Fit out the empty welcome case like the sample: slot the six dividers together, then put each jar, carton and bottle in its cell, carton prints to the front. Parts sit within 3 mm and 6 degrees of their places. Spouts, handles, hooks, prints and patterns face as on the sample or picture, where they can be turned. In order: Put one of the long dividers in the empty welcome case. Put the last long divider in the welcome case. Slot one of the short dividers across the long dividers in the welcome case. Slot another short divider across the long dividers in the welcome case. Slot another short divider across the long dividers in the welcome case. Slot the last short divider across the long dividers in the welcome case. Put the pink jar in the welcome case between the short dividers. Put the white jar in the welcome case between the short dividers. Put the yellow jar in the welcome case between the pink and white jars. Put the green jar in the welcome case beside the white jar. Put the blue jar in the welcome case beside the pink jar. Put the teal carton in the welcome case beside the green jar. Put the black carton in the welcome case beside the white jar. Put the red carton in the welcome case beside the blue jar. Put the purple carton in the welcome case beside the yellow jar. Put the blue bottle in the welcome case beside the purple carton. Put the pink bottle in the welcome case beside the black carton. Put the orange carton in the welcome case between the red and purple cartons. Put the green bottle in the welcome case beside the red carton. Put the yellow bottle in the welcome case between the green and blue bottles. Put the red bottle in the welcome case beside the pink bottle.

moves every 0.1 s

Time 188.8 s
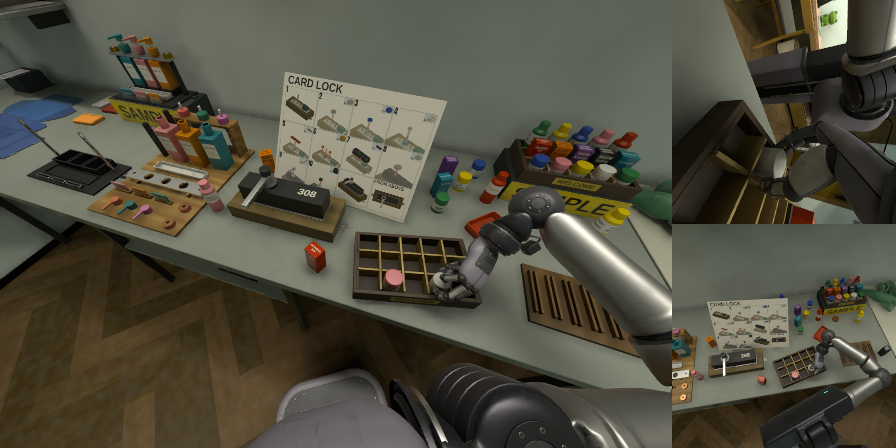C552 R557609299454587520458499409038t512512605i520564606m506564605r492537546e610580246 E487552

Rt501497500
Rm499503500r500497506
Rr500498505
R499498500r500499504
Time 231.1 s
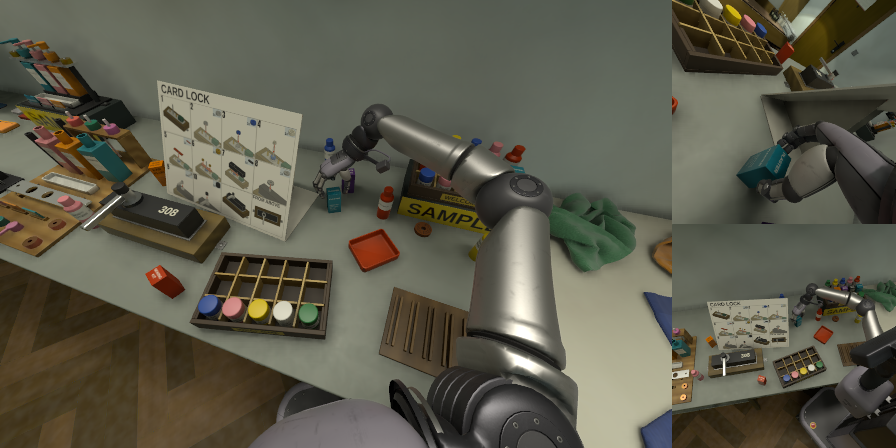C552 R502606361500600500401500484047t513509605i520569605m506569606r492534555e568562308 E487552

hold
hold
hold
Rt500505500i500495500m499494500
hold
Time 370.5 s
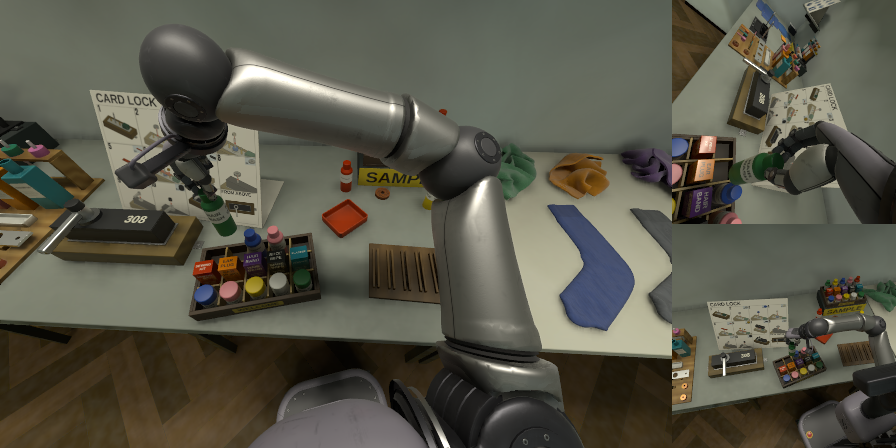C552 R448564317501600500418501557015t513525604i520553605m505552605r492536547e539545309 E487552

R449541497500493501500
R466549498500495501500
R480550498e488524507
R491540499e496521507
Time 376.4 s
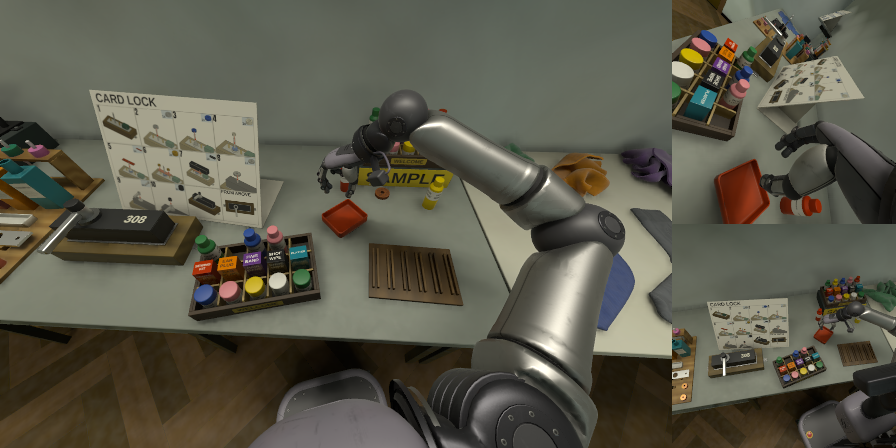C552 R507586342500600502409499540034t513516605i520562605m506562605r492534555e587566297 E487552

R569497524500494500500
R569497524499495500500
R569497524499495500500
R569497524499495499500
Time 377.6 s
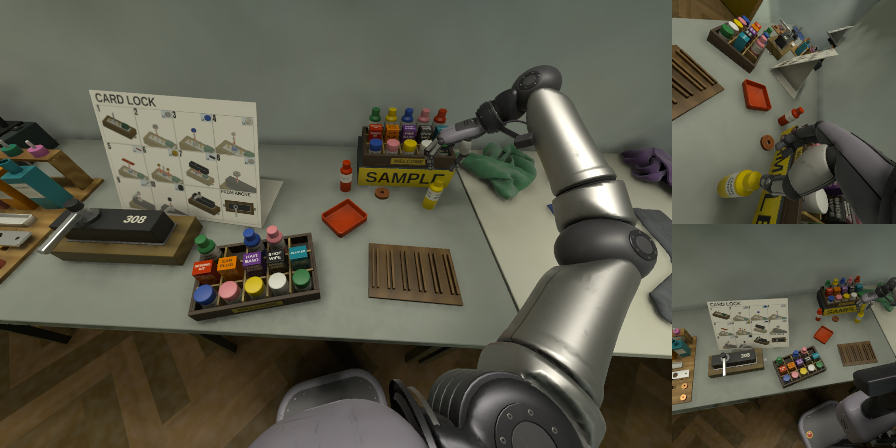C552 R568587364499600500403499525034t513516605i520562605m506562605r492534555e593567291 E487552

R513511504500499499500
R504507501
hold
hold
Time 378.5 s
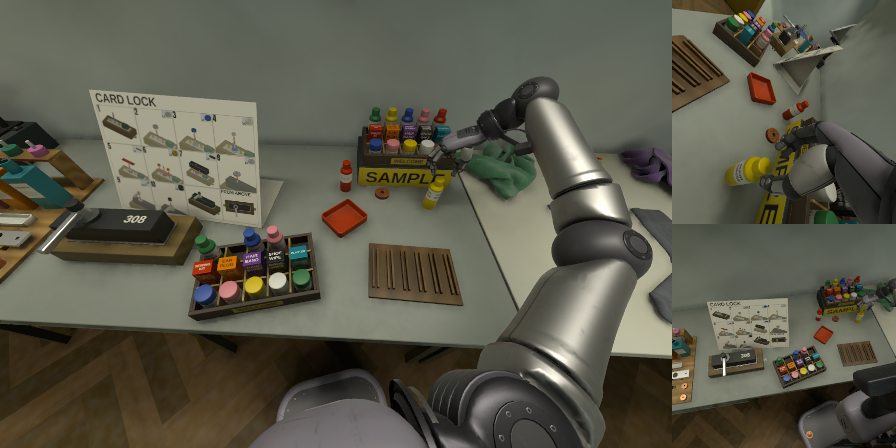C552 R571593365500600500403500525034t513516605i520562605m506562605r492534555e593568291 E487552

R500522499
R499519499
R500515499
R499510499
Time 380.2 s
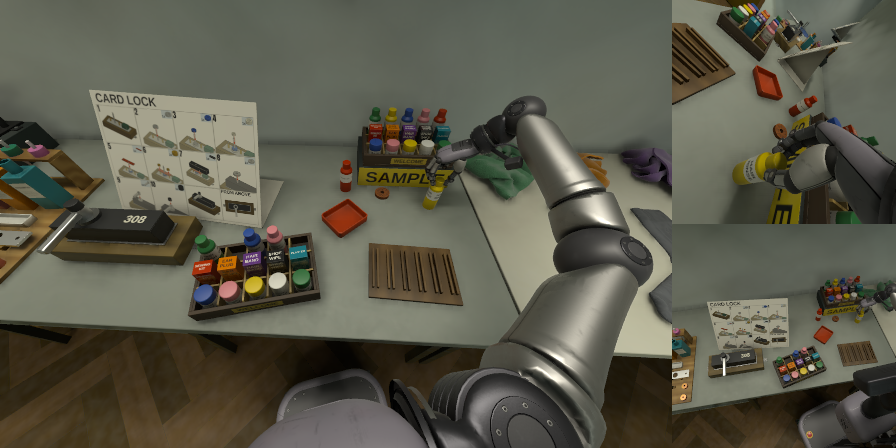C552 R571600365500600500403500524018t512523605i520554606m506555606r492534555e595571290 E487552

Rt502516495i498492497m499494497r500500498
R499498499t502522493i498489497m499492496
R499490499t502520493r500500497
R499480499i499489497m500492497
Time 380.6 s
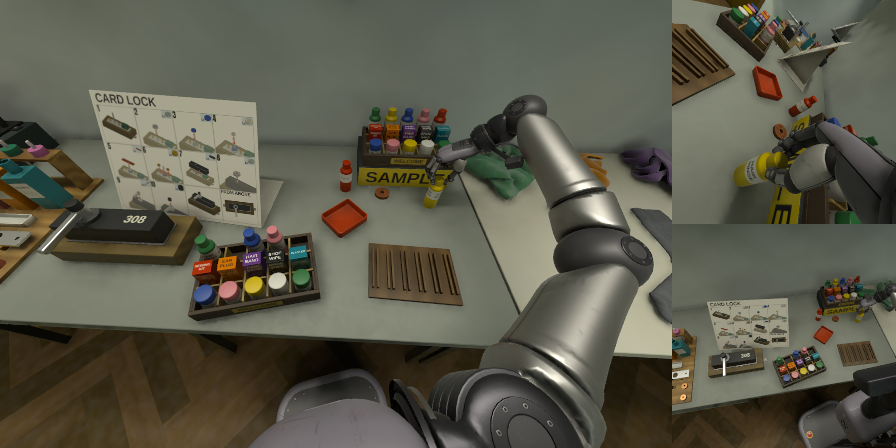C552 R571599364500600500403500524015t512526604i520554606m505554605r492534553e594571290 E487552

R495464498i499488496r500500498e495491504
R487452495500501500500i498488496r500500498e494489505
R471452489500503500500e498489502
R455458482500505500500m500491496r500500498e503494495
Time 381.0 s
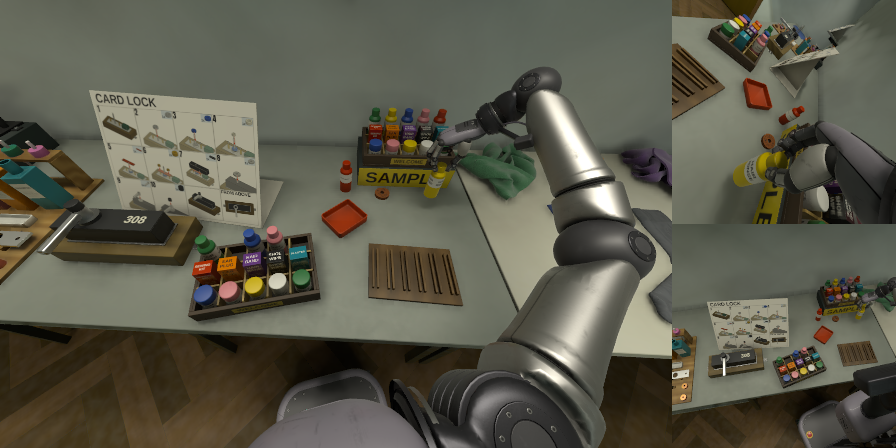C552 R566586363500600500403500526015t512526604i520553606m505554605r492534551e593568291 E487552

R442469477500506499500
R435478474500507500500r500500498
R432483473500507500500
R430486473500507501500
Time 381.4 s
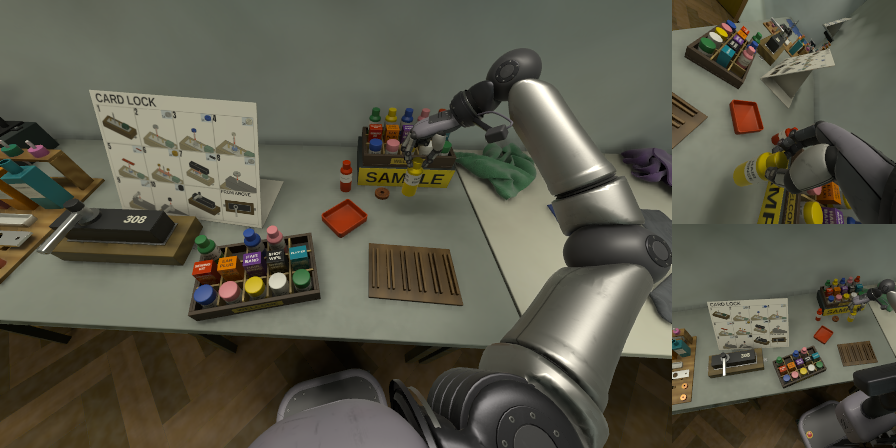C552 R547578356501600500406501533015t512526604i520553606m505554605r492534548e595566289 E487552

R429487473500507501500r500501499
R429487473500507501500e491494509
R429487473500507500500e486493514
R430487473500507500500e482490517
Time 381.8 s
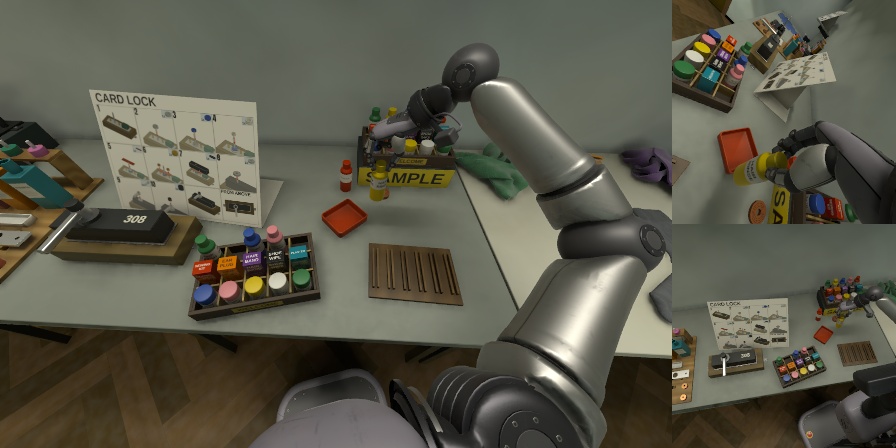C552 R525574348501600500408501540015t512526604i520553606m505554605r492535548e592564292 E487552

R430487473500507500500r500501499e478487519
R430487473500507501500e474487521
R430487473500507501500
R429487473500507501500
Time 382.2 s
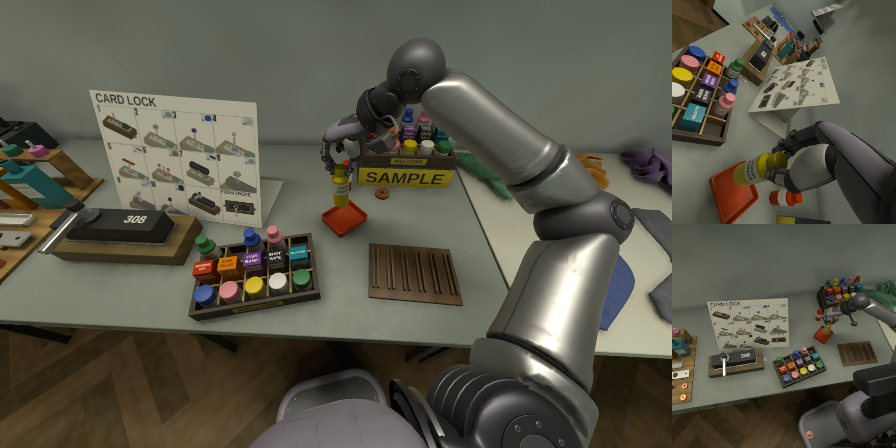C552 R506571341501600500411501546015t512526604i520553606m505554605r492536547e584560298 E487552

R429487473500507500500
R429487473501507500500e454476520
R429487473501507500500e449475518
R430486473500507501500e446476515
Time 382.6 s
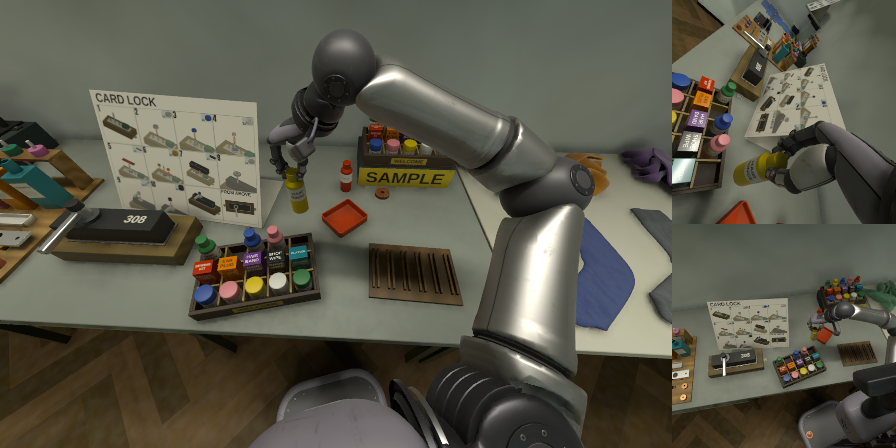C552 R481567332501600500415501553015t512526604i520553606m505554605r492536547e570552305 E487552

R430486473500508501500e442475511
R430487473500508501500e439475507
R429491472501507500500e436477503
R432498473501507500500
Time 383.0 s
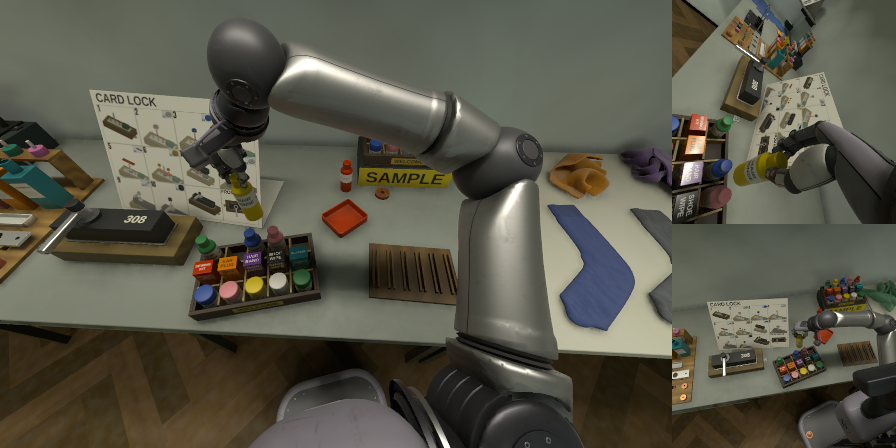C552 R459563324501600500420501560015t512526604i520553606m505554605r492536547e552544308 E487552

R444518478
R460539484500504501500e468505503
R477553491e485515507
R489556495e495521509
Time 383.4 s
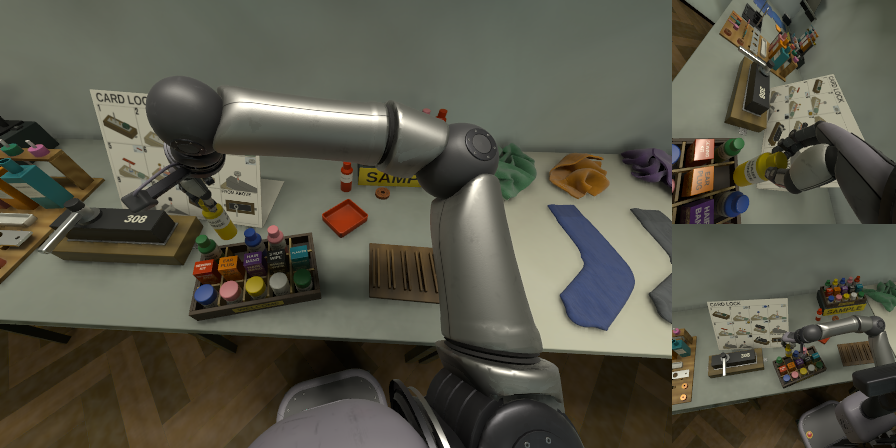C552 R447575319501600500423500564015t512526604i520553606m505554605r492536547e540543308 E487552

R496545497t501518494e500518508
R499531498500500500500
R500516499
R500508499
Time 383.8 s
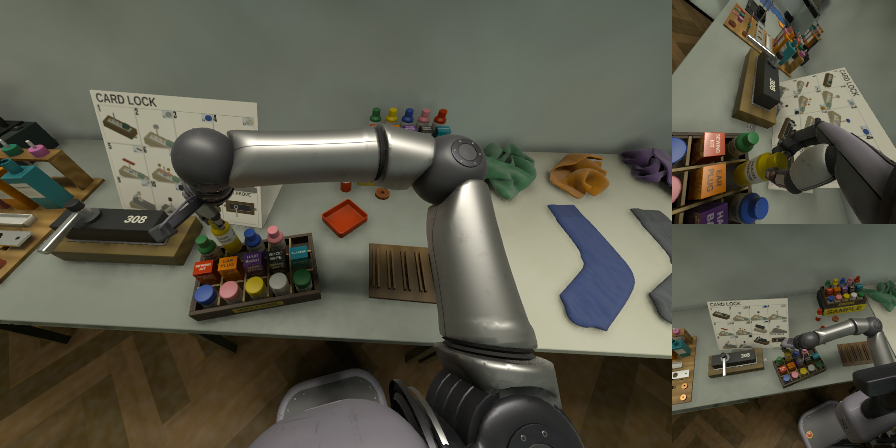C552 R446585319500600500423500564015t512526604i520553606m505554605r492536547e540548310 E487552

hold
hold
hold
R500505499499501502500
R500512498498502503500
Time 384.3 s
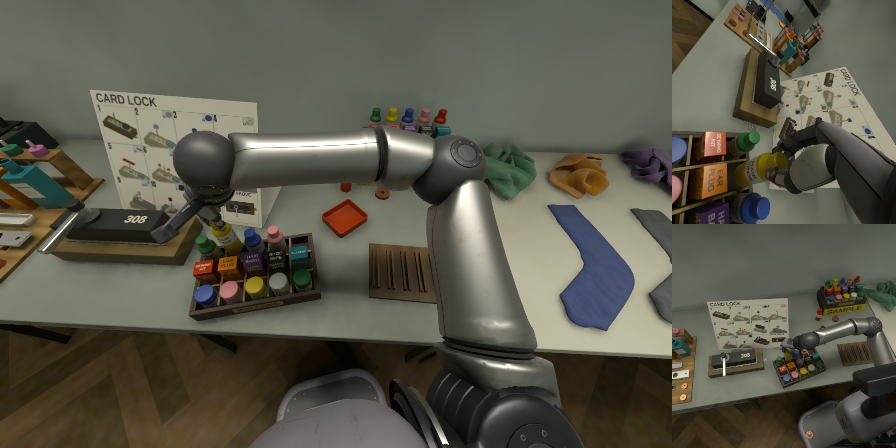C552 R446586319500600500423500564015t512526604i520553606m505554605r492536547e540549311 E487552

R500519499
R500522499499501502500
R500523499e502513504
R500522499
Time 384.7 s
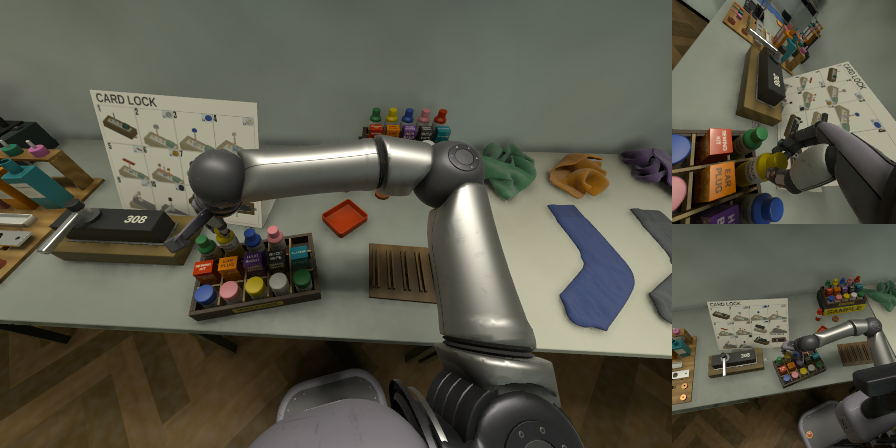C552 R446592318497600498424499565015t512526604i520553606m505554605r492536547e541552312 E487552

R500518499
R500513499
R500508499
R500505499
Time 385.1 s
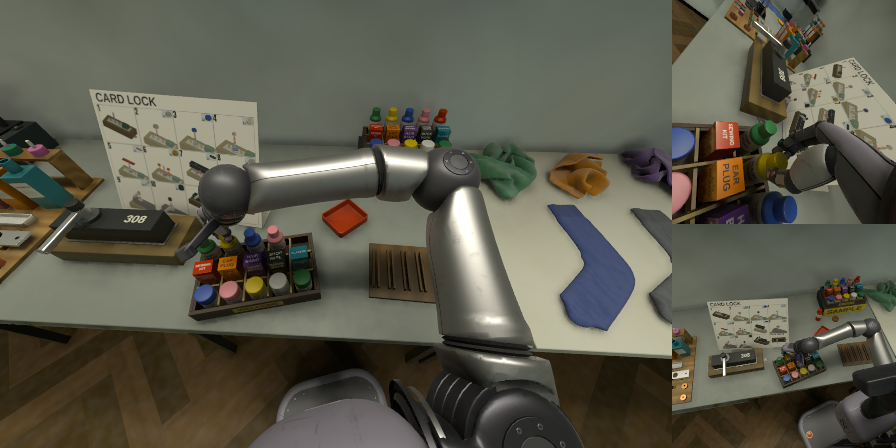C552 R446597318497600498424499565015t512526604i520553606m505554605r492536547e541554312 E487552

hold
R499502499
hold
hold
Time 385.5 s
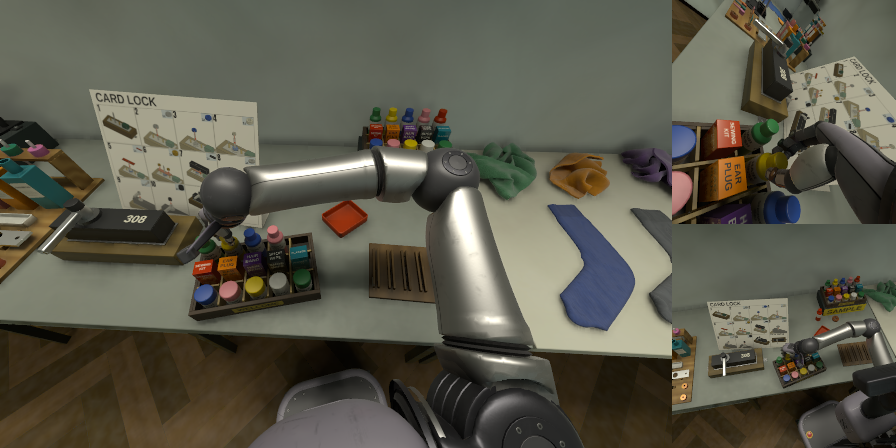C552 R446598318497600498424499565015t512526604i520553606m505554605r492536547e541554312 E487552

hold
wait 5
R500501499t501510497i499494498m500496498
Rt501500500i500499500m500499500
Rt500499500i500502500m500501500
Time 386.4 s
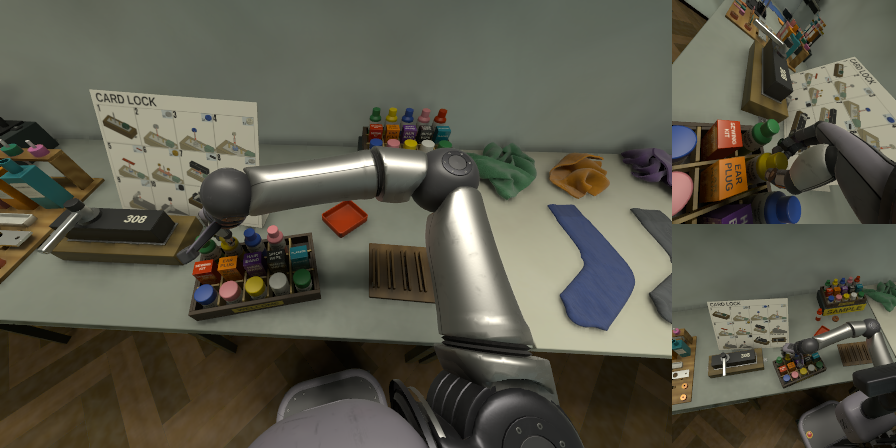C552 R446598318497600498424499565016t512525605i520553606m505555605r492536547e541554312 E487552

Rt500498500i500503500m500503500
Rt500497500i500504500m500504500
Rt500492500i500508500m500508500r500499502
Rt501493500r500499504
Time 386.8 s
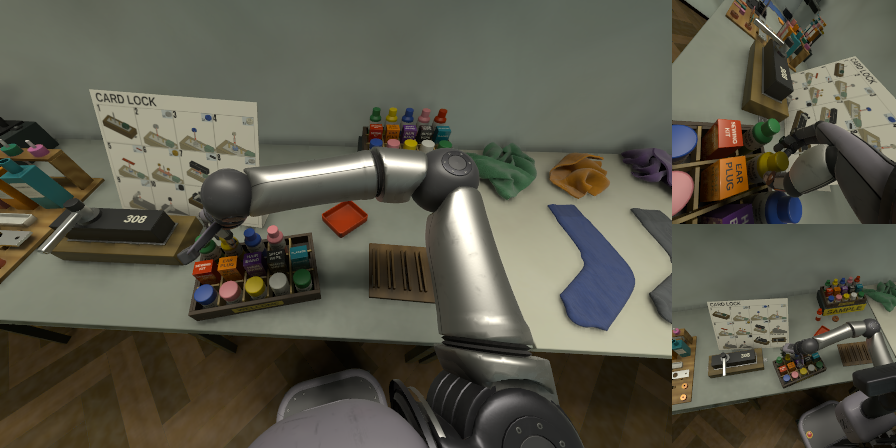C552 R446598318497600498424499565025t512521605i521558606m505559605r492535547e541554312 E487552

Rm500503501r500498506
Rr500499505
Rm500499500r500500504
R499494500r500500503
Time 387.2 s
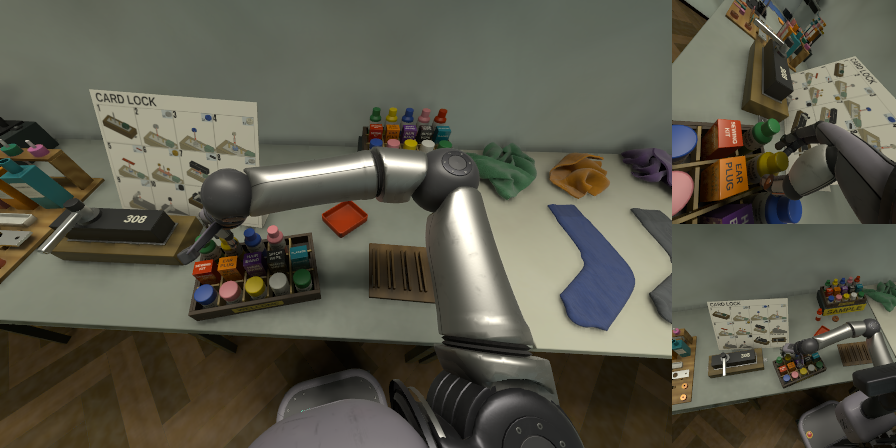C552 R446598318497600498424499565034t512516605i521563606m505562605r492534554e541554312 E487552

R499486500
R504476504500501500500
R512467511500502500500e511490497
R524465523500503500500e521492497
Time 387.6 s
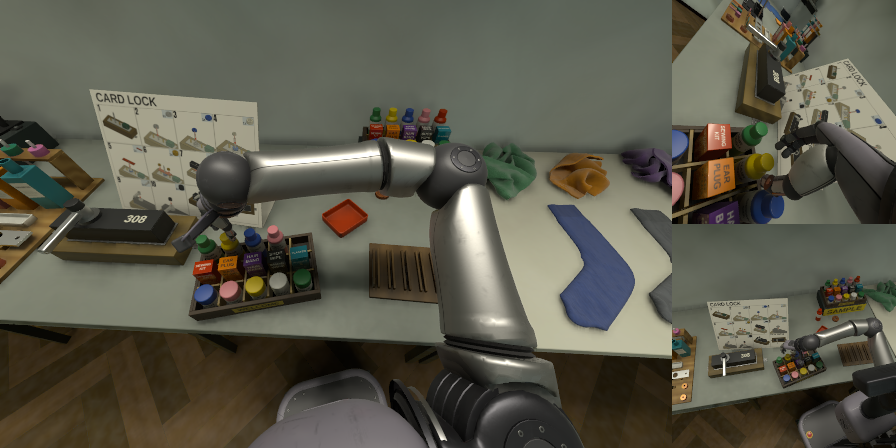C552 R448591320497600498425499566034t512516605i521563606m505562605r492534555e542552312 E487552

R535470534500505500500e530497497
R543478542501506499500e535500496
R547485546501507499500e537503495
R549490548501507499500e536506495
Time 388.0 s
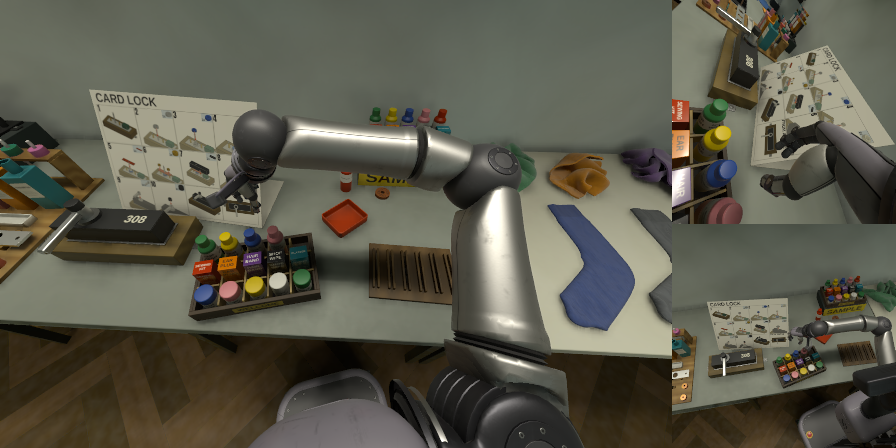C552 R461584333497600499429499570034t512516605i521563606m505562605r492534555e552552311 E487552

R550494549500507499500
R550497550500507499500
R550499550500507499500
R550500549501507499500e525510494
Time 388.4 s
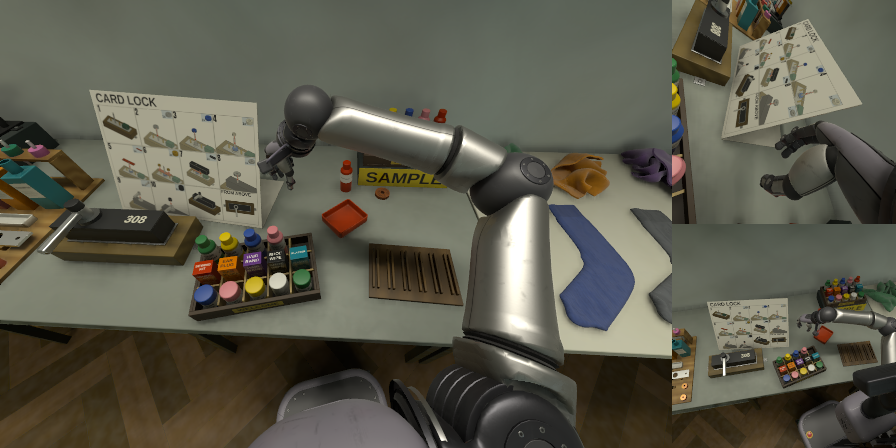C552 R477583349498600499435500576034t512516605i521563606m505562605r492534555e562554309 E487552

R551501549501507499500e522511495
R551501549501507499500
R550502550500507499500
R550503550500507499500
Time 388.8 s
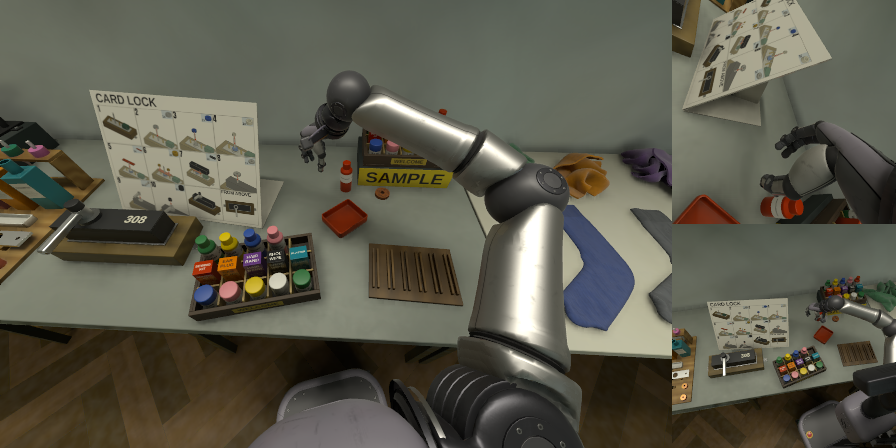C552 R493584365499600499440500580034t512516605i521563606m505562605r492534555e568557307 E487552

R550505549501507499500
R547508546501506499500e505510500
R542512541501506499500
R531514531
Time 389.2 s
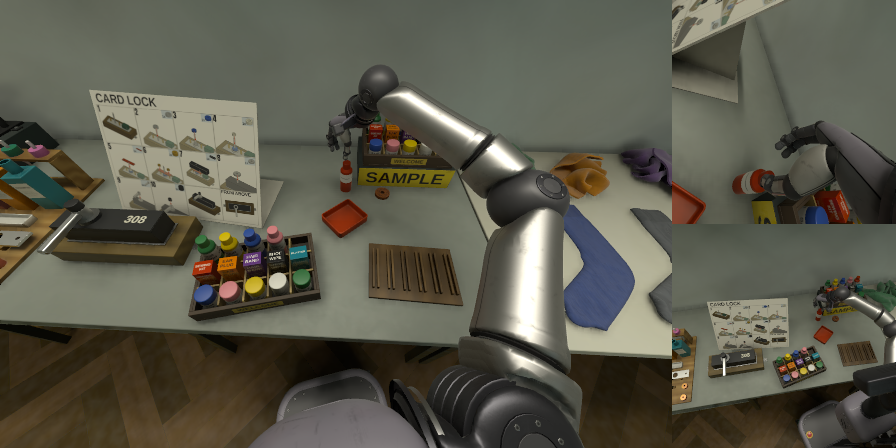C552 R507587379500600500446500584034t512516605i521563606m505562605r492534555e570559307 E487552

R519514519
R509511508
hold
R500503500
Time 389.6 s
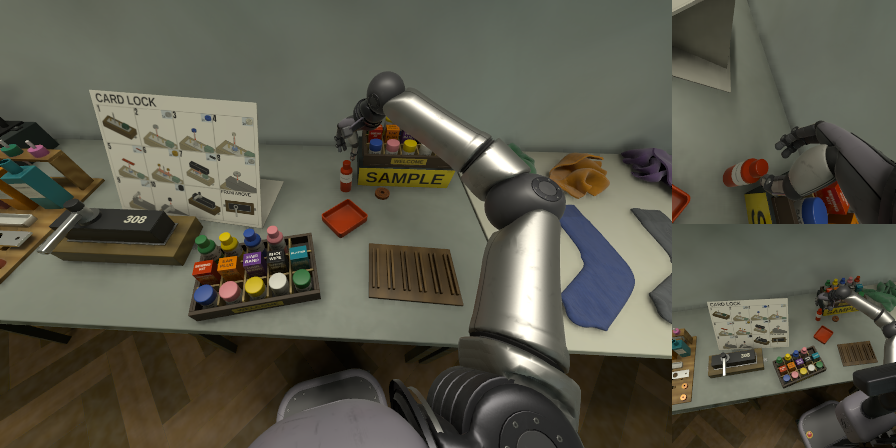C552 R511590383500600500447500585034t512516605i521563606m505562605r492534555e571561307 E487552

hold
R499500499500501500500
R499499499
hold
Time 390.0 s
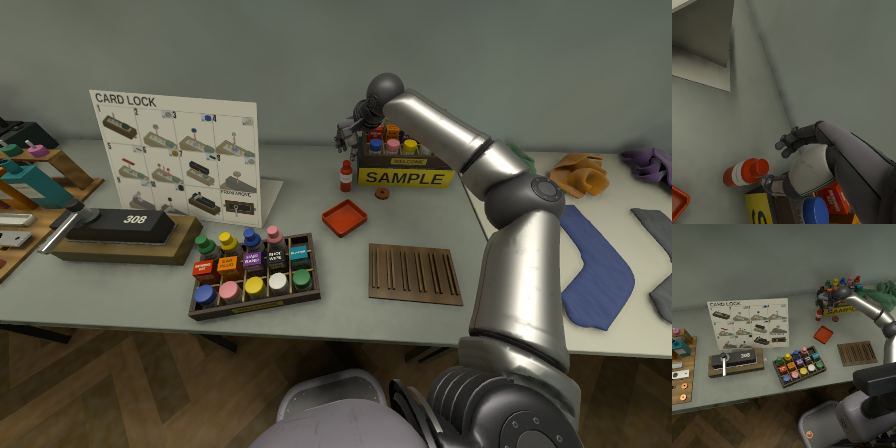C552 R511591383500600500448500585034t512516605i521563606m505562605r492534555e571561307 E487552

hold
R499507499
R499515499
R499521499
R500521499
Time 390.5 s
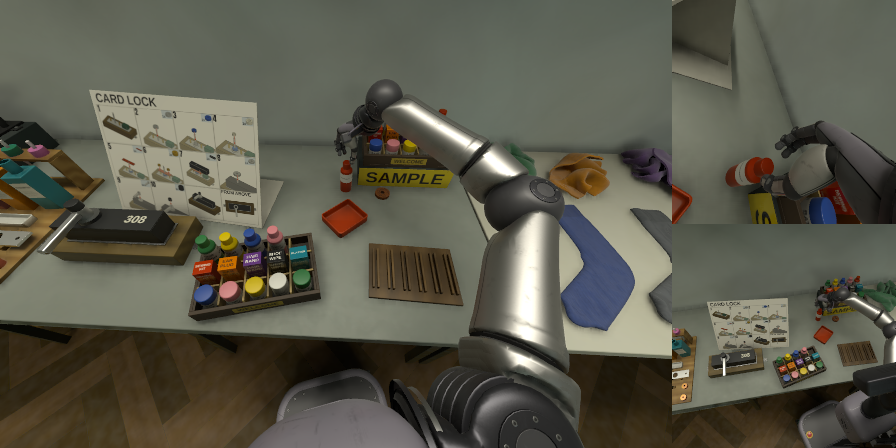C552 R511594383500600500448500585034t512516605i521563606m505562605r492534555e571562307 E487552

R500518499
R500515499
hold
R499505499
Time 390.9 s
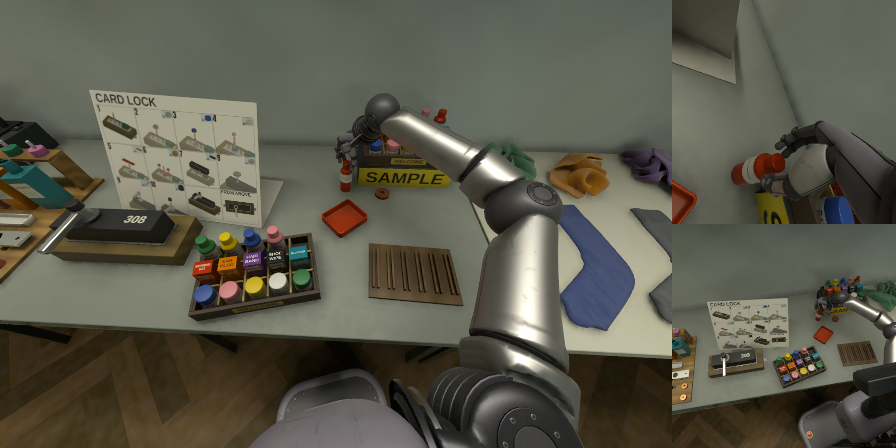C552 R511600383500600500448500585034t512516605i521563606m505562605r492534555e572564307 E487552

hold
hold
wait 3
R499498499
R499497499
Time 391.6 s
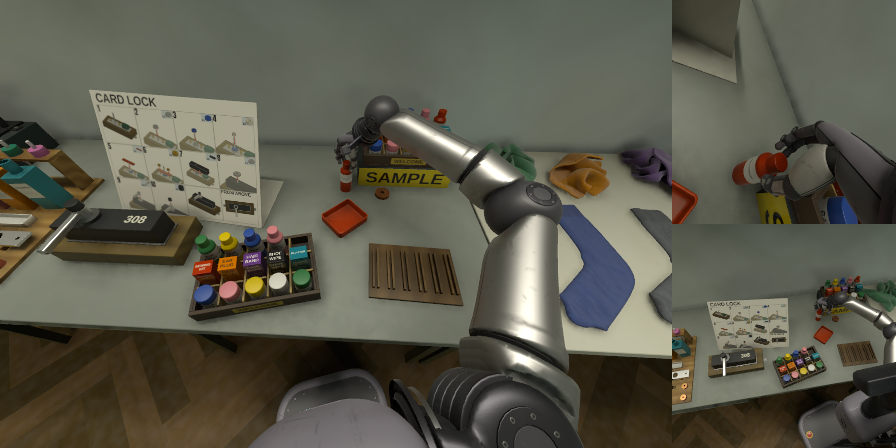C552 R511600383500600500448500585034t512516605i521563606m505562605r492534555e572564307 E487552

hold
hold
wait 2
Rt500505500i499493500m500495500
hold
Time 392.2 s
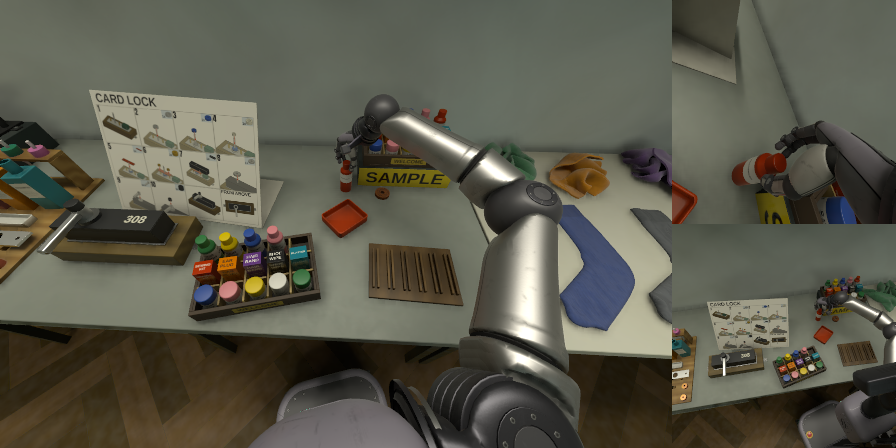C552 R511600383500600500448500585032t513517605i520562606m505561605r492534555e572564307 E487552

Rt500505500i500493499m500495500
Rt500505500i500493499m500495500
Rt500505500i500494500m500495500
Rt500505500m500495500
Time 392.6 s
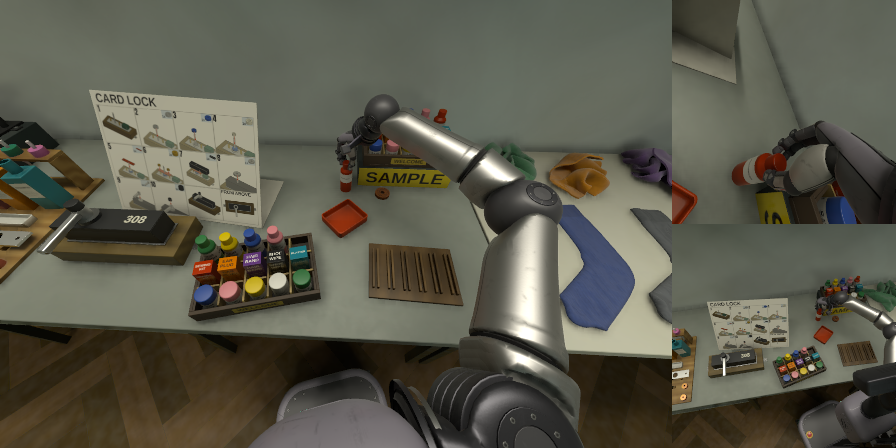C552 R511600383500600500448500585019t513522605i520553605m505554605r492534555e572564307 E487552

Rt500499500i500501500m500495500
Rt501508498i499496499m500497499
Rt501516495i499493497m500495497r500500498
Rt501517495
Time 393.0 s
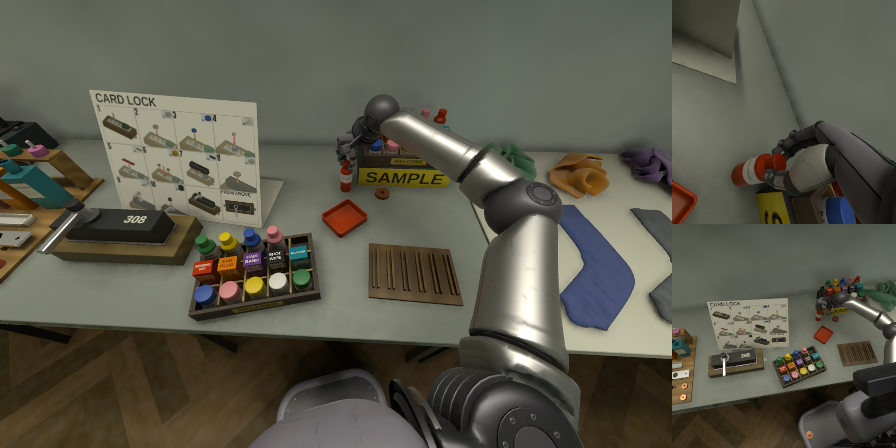C552 R511600383500600500448500585016t513523605i520552605m505553605r492534555e572564307 E487552

R499495499t501515495m500494497r500500497
R499487499t501514496i499493498e499499500
R497475494500499500500r500500498e499496500
R493464487500497500500r500500498
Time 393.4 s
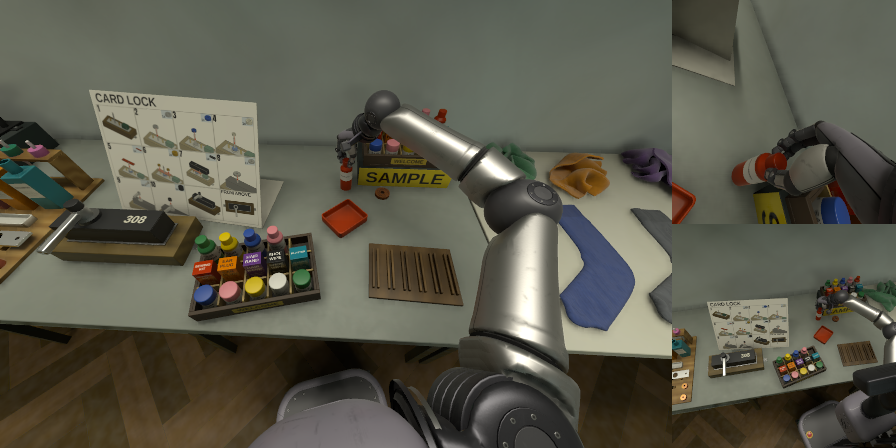C552 R511597383500600500448500585015t512525604i521552605m505553605r492534552e572564307 E487552

R487459475500494500500t502514496i498492498r500500498
R480461461500491500500t502516495i498491497m500492497r500500498
R475467450500488500500t502518494i498490497m500491496r500500498
R471475442500486500500t502519493r500500498
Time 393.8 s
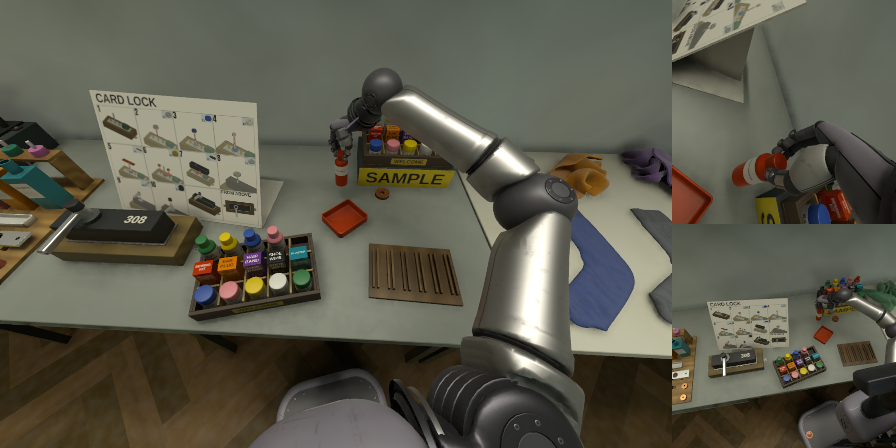C552 R506585373500600500441500581015t513525604i520552605m506553605r492534550e573559305 E487552

R470482439500485500500m499491496r500501498e510495493
R469487437500485500500
R468491437500484500500
R468494437500484499500
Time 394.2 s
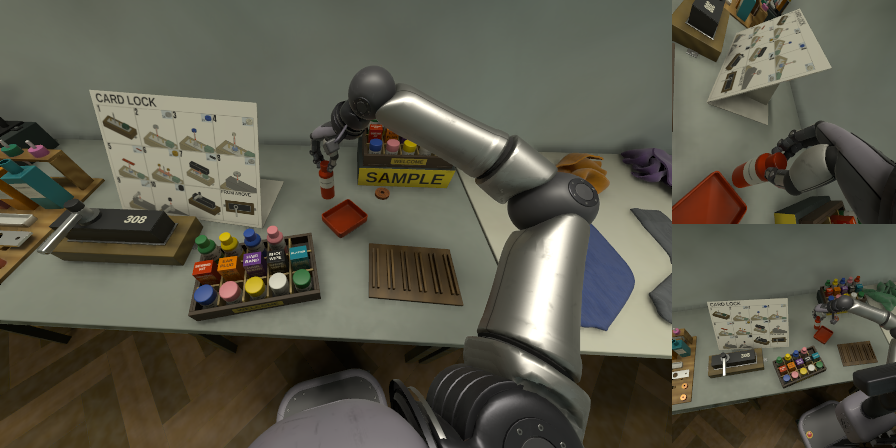C552 R496581354500600500429499570015t513525604i520552606m505553605r492535548e576557303 E487552

R468496436500484499500t502518494i498489496r499501499
R467499436499484500500e496496501
R470503440499485500500e496498502
R474509448499487500500e494501504
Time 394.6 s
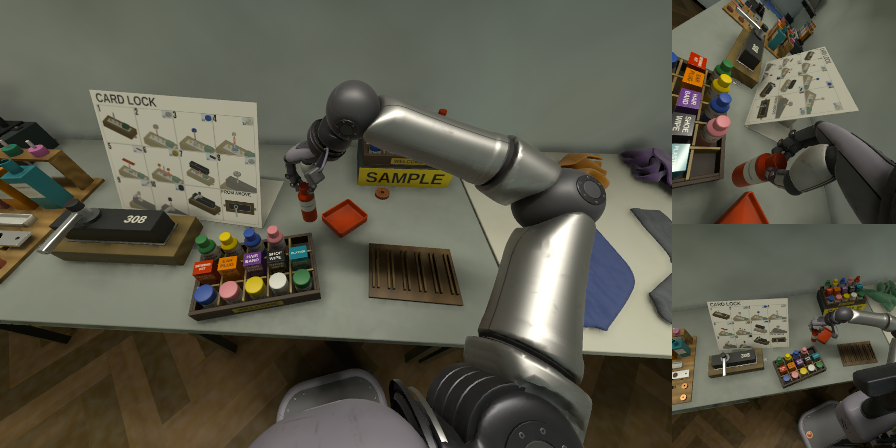C552 R486580335500600500418500557015t513525604i521552605m505553605r491536547e576555303 E487552

R480513461500491500500
R487514476500494500500
R493511488
R497507495
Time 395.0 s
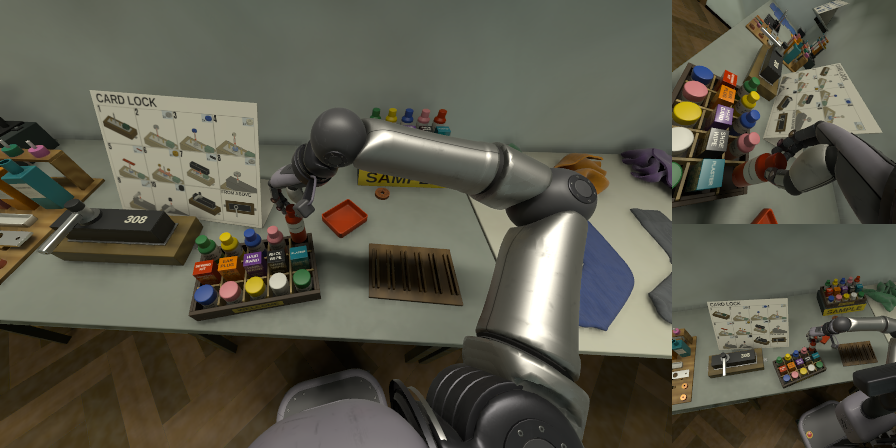C552 R481584325500600500413500550015t513525604i521552605m505553605r491536547e575556304 E487552

R499503498
hold
hold
hold
R500505499499500502500
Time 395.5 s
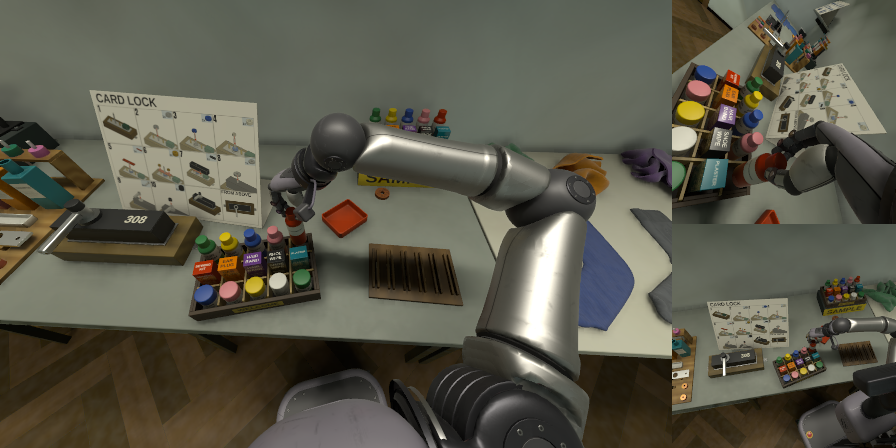C552 R481585325500600500413500549015t513525604i521552605m505553605r491536547e575557304 E487552

R501512499499501503500
R501519499499501503500
R500522499
R499523499
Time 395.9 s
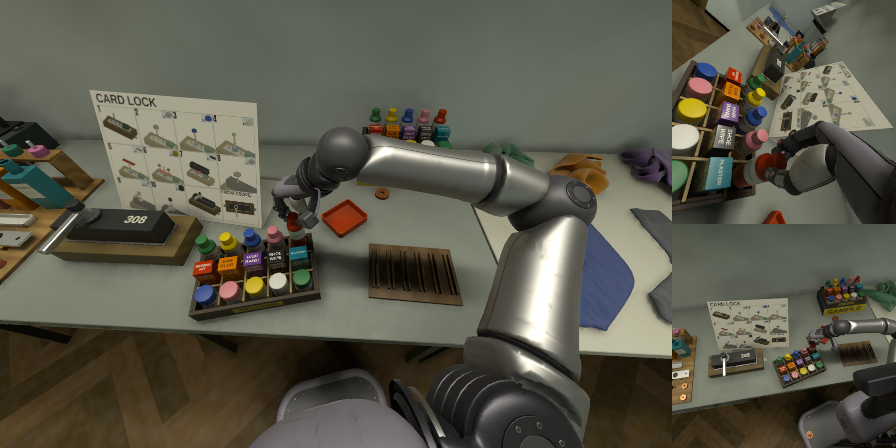C552 R482590325497600499413498550015t513525604i521552605m505553605r491536547e576559304 E487552

R499521499
R499518499
R500513499
R499508499
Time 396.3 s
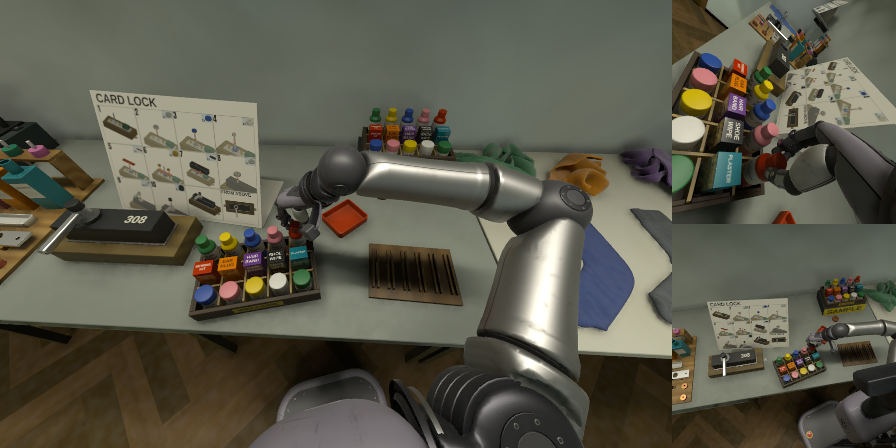C552 R482596325497600499413498550015t513525604i521552605m505553605r491536547e577561304 E487552

R499505499
hold
R499502499
hold
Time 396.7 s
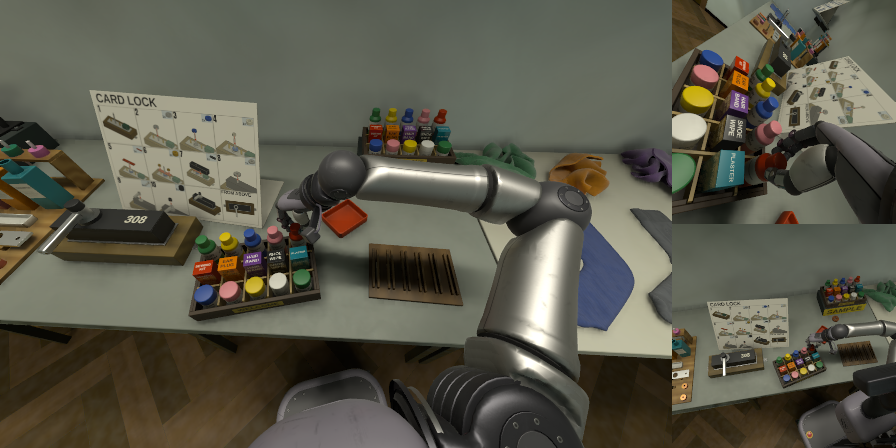C552 R482598325497600499414498550015t513525604i521552605m505553605r491536547e577562304 E487552

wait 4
Rt501509497i499495498m500495498
Rt500501500i500499500m500499500
Rt500499500i500502500m500502500
Rt500498500i500503500m500503500
Rt500497500i500504500m500504500
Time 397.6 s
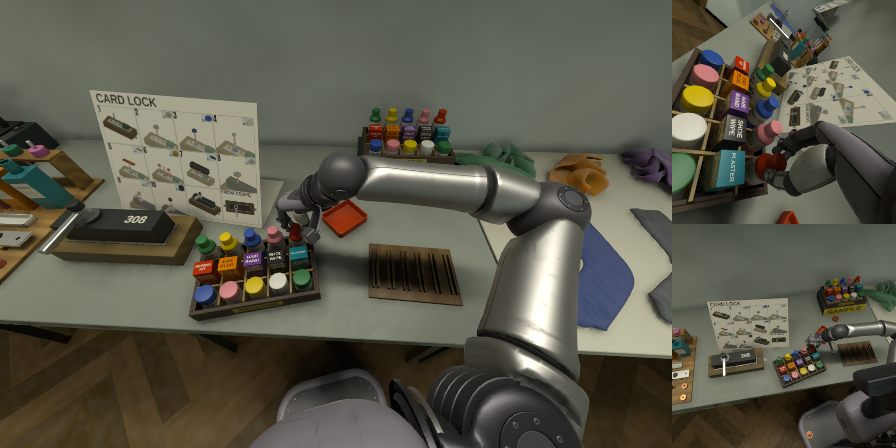C552 R482598325497600499414498550019t512523604i521554605m505555605r491536547e577562304 E487552

Rt500493500i500508500m500507500r500499502
Rt500495500m500505500r500499504
Ri499504500r501499504
Rr501499505
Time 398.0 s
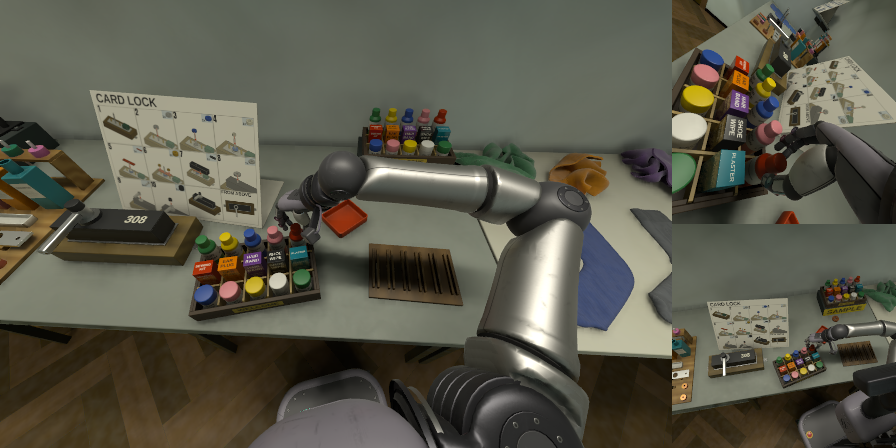C552 R482598325497600499414498550031t512517604i521561606m505561605r491535550e577562304 E487552

Rr500499505
R499495499e501501500
R499486499r500500502e500498500
R499475495e499492499
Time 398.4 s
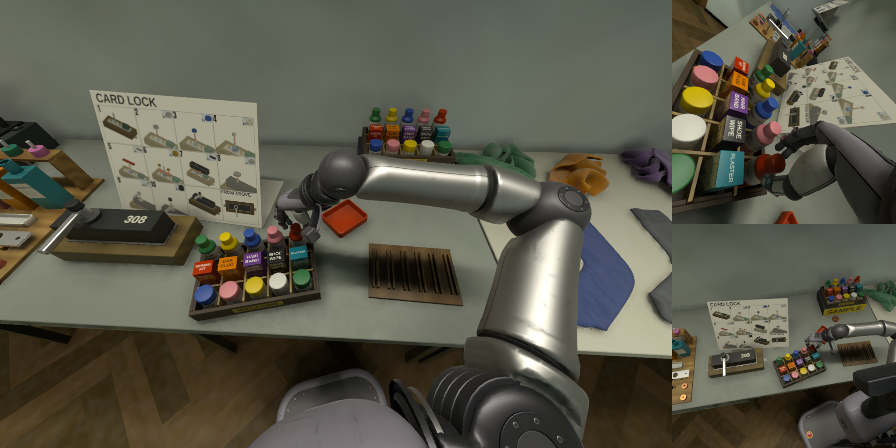C552 R482597325497600499414498550032t512517604i520561606m505561605r491534555e577562304 E487552

R499465488e499487498
R498457478e498481497
R498452466e497476495
R498451458e496474494
